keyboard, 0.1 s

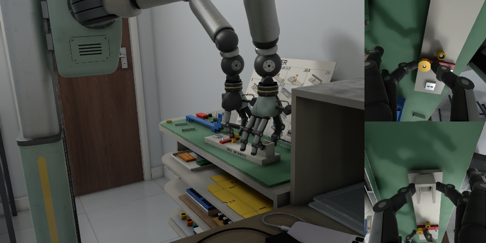R 234 353 1041, 0 100 0, -84 0 -54, 30, tips 0 -24 144, 23 78 145, 0 24 146, -23 78 145. L 162 365 1212, 2 100 1, -79 2 -61, 21, tips 0 19 145, 23 -78 145, 0 -20 147, -23 -78 145. Base. Camera 1203, -2 25 97, 100 6 0

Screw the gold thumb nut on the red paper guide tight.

R> x15 L> r2 q8 z2 thumb 0 2 0 middle 0 -2 0
